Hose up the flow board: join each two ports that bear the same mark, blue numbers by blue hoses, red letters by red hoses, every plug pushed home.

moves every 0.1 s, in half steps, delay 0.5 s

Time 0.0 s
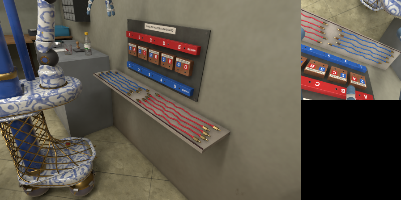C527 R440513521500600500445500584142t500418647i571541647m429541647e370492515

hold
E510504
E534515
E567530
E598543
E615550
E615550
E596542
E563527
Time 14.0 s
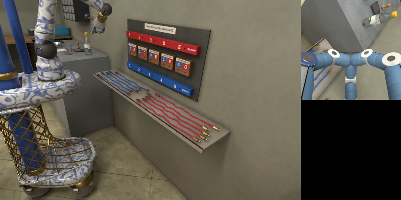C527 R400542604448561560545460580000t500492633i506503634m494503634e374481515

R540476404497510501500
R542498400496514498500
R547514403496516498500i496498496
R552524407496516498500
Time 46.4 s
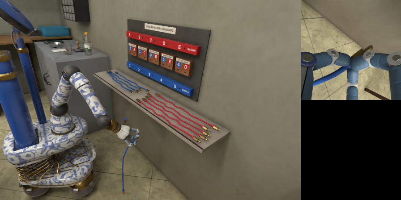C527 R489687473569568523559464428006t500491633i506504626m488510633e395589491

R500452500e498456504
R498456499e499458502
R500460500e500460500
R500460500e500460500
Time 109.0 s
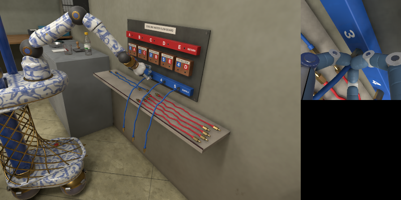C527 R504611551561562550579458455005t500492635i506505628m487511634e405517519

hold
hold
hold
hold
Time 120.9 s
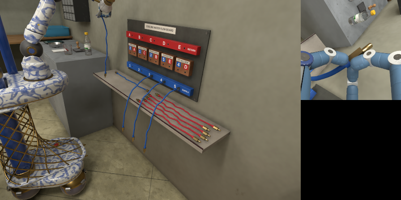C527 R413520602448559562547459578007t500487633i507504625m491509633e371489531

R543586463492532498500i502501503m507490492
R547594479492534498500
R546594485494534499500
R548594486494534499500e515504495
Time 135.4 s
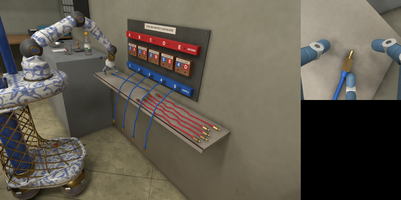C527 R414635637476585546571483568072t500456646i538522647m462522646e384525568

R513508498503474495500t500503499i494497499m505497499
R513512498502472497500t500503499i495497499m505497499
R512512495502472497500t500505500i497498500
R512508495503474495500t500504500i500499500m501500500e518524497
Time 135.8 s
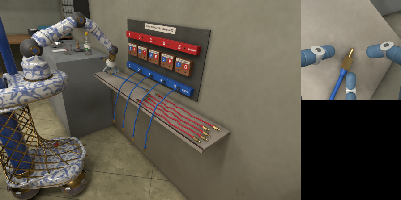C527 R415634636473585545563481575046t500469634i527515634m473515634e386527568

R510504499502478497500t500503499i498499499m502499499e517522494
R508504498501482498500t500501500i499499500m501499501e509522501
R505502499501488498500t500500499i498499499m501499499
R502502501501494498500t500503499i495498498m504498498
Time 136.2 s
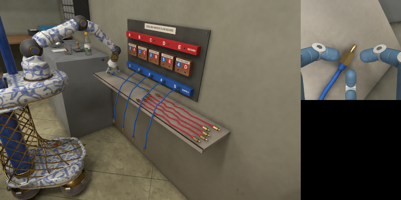C527 R418636636468585541549478585033t500473633i520512633m480512633e388532569

R500506500501496498500t500501500i499500500m501500500
R500512500t500502499i497499499m503498499
R499514502t500501501i502501502m498501502
R499514502i502501501
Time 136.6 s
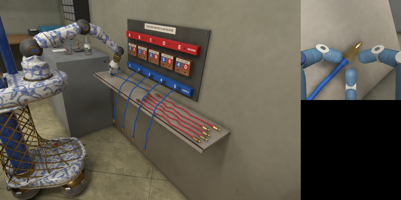C527 R420638635463586536532475592026t500477632i518510632m482510632e392538568

R497510501m498501501
hold
hold
R500502500t500501500i502500501m501500500
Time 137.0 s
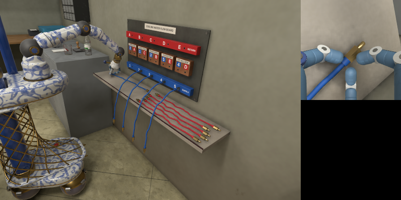C527 R420639635463586536529474592021t500479632i515509631m485509631e392540569

Rt500505500i501500501m504498500
R500504500
R500506500t500504500m504497500
R500508500t500504500m504497500
R500508500i501501501m500499500
R500508500t500500499i498500500m502499498
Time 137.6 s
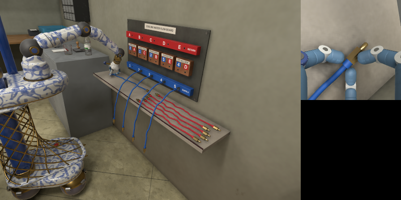C527 R420641635463586536529474592023t500481632i517510632m483510633e392540569

Rt500501498i495497498m504497496
hold
Ri495498499m504497498
hold
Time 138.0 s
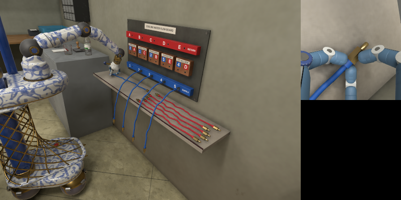C527 R420641635463586536529474592017t500486632i518510631m487508632e392541569

R500504500i497499500m503498499
R498492499500502500500
R498474496500504500500t500502499
R492444493502512501500t500503498i498499500m503497497
R485420486505522503500t500504498i498498500m504496497e482412471
R482402483506528506500t500505498m505495497e476400458
R483394481508526507500t500506497i497498499m505495497
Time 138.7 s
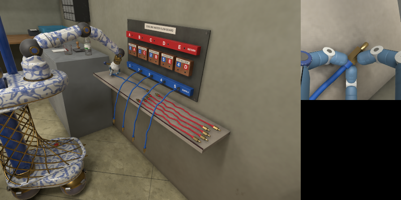C527 R420641635463586536530474592015t500486632i516509630m489508632e392540569

R485392482509516508500t500506496i497498499m506494496
R488392481511504509500t500507495i497498498m507493494
R492394482512496512500i497498499
R494394483512492512500t500508494i497498499m508492493
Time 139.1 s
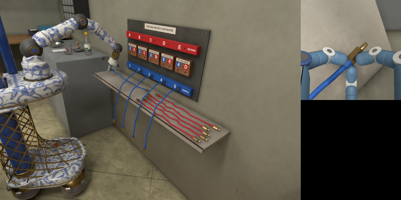C527 R418625633467584544543472586013t500486632i514508630m489507632e388523563

R496392484513490510500e494466459
R496392484513490510500i498499500
R496392484513492510500
R494392483511492509500i499499501m508491493
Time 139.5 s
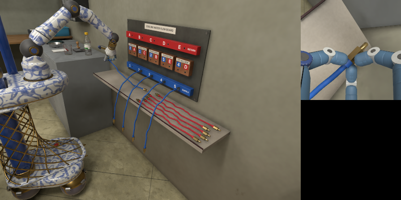C527 R415601629465578552551469580011t500486633i512507629m489507632e382508554

R494392483509492508500
R494394483509494508500
R494394483508494507500m507490492
R494392483506494506500
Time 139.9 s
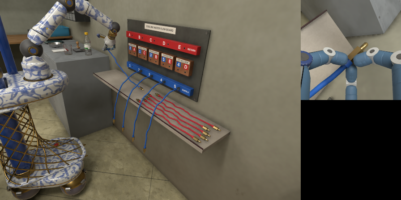C527 R414580626458571556548465580011t500486633i512506629m489507632e380502548

R494394483506494506500i500500501
R493394480506494506500
R491398472504496505500t500509495i495498498m511494493
R486406457504500505500
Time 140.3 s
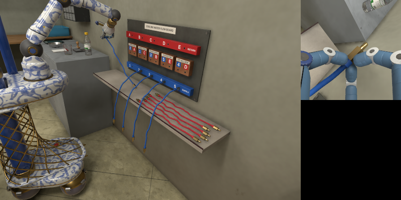C527 R412553622451564559546461580011t500486633i512506629m489507633e376495540

R477432433502506504500
R471464411500512500500
R470500401497518498500
R477532405495524497500
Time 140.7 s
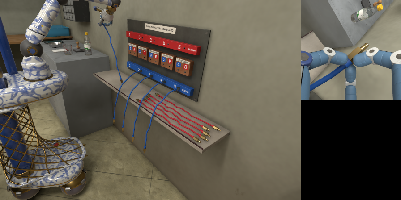C527 R411532618447560560544460580011t500486633i512506629m488506633e375494538

R496564428492530498500
R515584455492534498500
R529596482492536498500
R535600495492536498500
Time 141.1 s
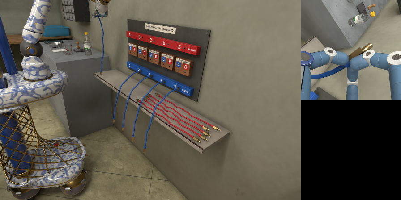C527 R406520602451559564550459576006t500487633i506504625m491509634e365486529

R537600503494536499500
R539598504494538499500
R541596505492538498500
R543594506492538498500
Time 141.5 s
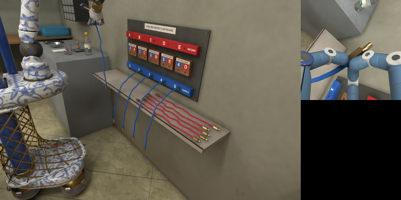C527 R408538589470563572569462562005t500487633i506503625m491509634e351480518

R546588508494538499500
R549584508496538500500
R549580508496540500500i502501503m507490491
R551576511496540500500e539516521
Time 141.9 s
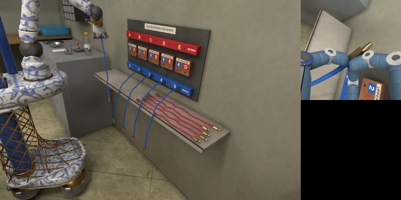C527 R417560590491566575583464542005t500487633i506503625m492509634e353481520

R553572512496538500500
R556568512496538500500
R555564513496540500500
R555562513496540500500
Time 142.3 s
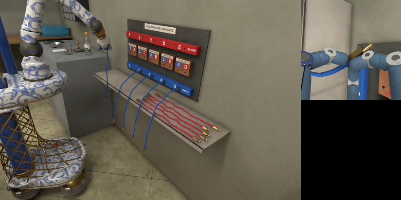C527 R426577591509568572591465521005t500487634i505503625m492510634e359483523

R556562515495538501500
R556562515496538502500t500508494m507489492
R554558515497538501500
R549552515498534499500
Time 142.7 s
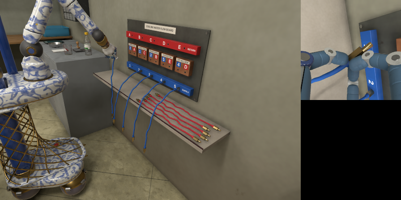C527 R440595593531571563594466492005t500487634i505503625m492509633e371489531

R539538513498526499500
R528526512498518499500
R515512506
R505502503501504498500
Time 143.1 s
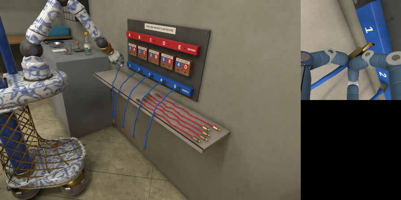C527 R451607595544574551590468470005t500487633i506503625m492509633e377495538

Rt500506495i505502504m504491494
hold
hold
Ri503501503
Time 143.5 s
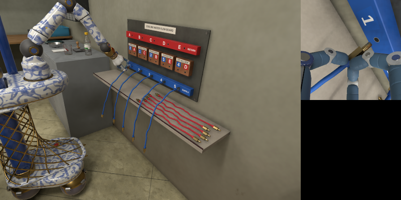C527 R458615597552575542583467456005t500487633i506503625m491509633e380504551

hold
hold
R503500502501504503500
R505502503501510505500
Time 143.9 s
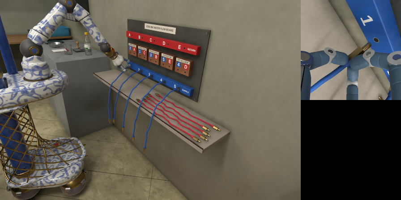C527 R458615597552574542583467455007t500487633i508504626m491509634e379504552

R504504505503516511500i500500501
R506504506504518514500
R510504506503516511500
R511502509503512506500m505493495
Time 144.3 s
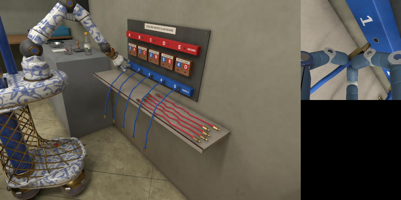C527 R459615597552574541582468454008t500487633i509504627m490508634e380504552

R506500506502506504500
Rm505493494
Rt500507495i499499500m506492493
Rt500508495i498499500m507492493
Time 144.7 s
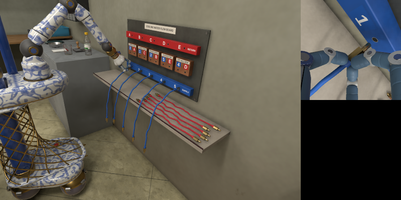C527 R460616598551578536579475443008t500487633i509504627m490508634e382505549

R500500500t500508494i497498499m508491492
hold
Ri499499500
R500502500
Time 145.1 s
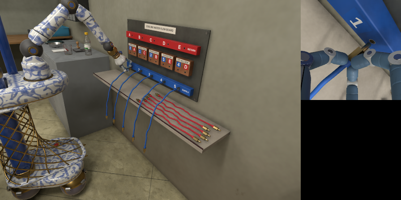C527 R461616599551578536577477441008t500487633i509504627m490508634e383505549

hold
hold
hold
hold
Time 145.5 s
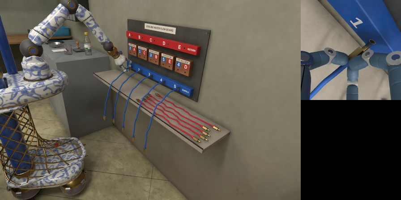C527 R461617599551578536577477441005t500487633i506502625m491509634e383505549

hold
hold
hold
hold
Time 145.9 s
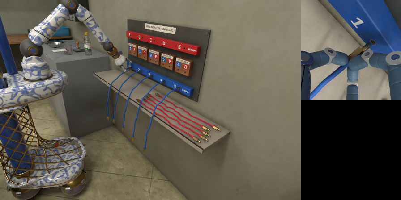C527 R461617599551578536577477441005t500487633i506502625m491509634e383505549

hold
hold
hold
hold
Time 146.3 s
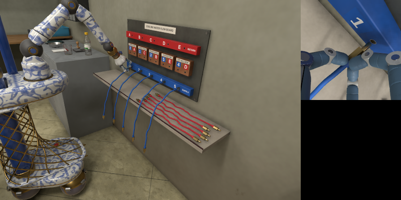C527 R461617599551578536577477441005t500487633i506502625m491509634e383505549

hold
hold
hold
Ri500501501m507490492
